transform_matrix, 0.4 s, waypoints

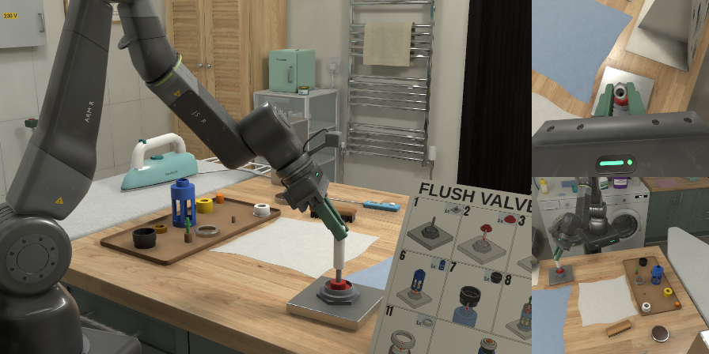R 399 -400 1009, 10 -57 -82, -98 -18 0, 19. Base. Camera -639 -662 1395, 90 35 -26, 36 -93 -1
matrix: 0.145 -0.984 0.102 0.399 -0.802 -0.177 -0.570 -0.400 0.579 0.000 -0.815 1.009; gripper: 0.019
base: 0.000 0.000 0.000

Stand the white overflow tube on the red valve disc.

matrix: 0.145 -0.984 0.102 0.400 -0.802 -0.177 -0.570 -0.399 0.579 0.000 -0.815 0.982; gripper: 0.015
